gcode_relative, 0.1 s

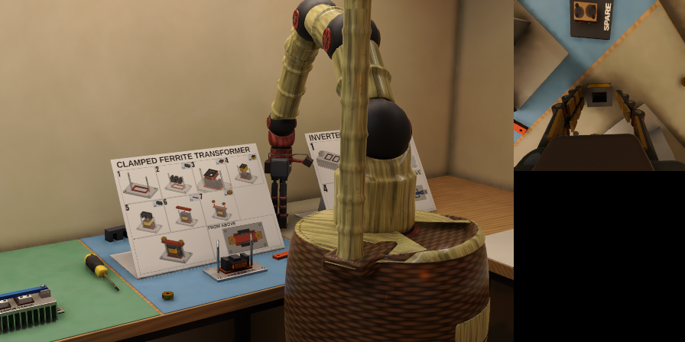R 564 -411 834, 1 0 -100, 48 -87 0, 67. Base. Camera -587 1155 1420, 60 -76 -23, -78 -62 0

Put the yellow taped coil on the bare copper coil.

G91 G1 X-0.3 Y-0.2 Z-1.1 A0.0 B0.0 C0.0 S47.5
